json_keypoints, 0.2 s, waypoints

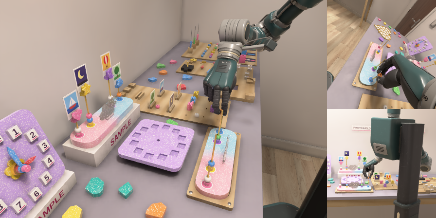R 373 -108 927, -4 6 -100, 70 72 1, 7, tips 15 36 124, 24 57 125, 6 59 125, -10 43 56, -22 42 51. Base. Camera 669 381 1255, -20 -83 -52, -97 23 1
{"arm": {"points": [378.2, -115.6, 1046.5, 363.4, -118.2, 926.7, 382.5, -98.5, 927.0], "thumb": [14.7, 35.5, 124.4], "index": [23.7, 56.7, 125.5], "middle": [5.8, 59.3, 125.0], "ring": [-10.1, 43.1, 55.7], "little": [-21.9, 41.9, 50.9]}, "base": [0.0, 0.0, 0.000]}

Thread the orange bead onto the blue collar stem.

{"arm": {"points": [375.3, -116.1, 1042.1, 362.9, -115.9, 922.3, 376.8, -101.6, 922.6], "thumb": [15.8, 44.1, 121.4], "index": [22.8, 53.4, 124.4], "middle": [5.5, 55.6, 124.0], "ring": [-10.2, 43.4, 55.6], "little": [-21.0, 40.5, 52.1]}}
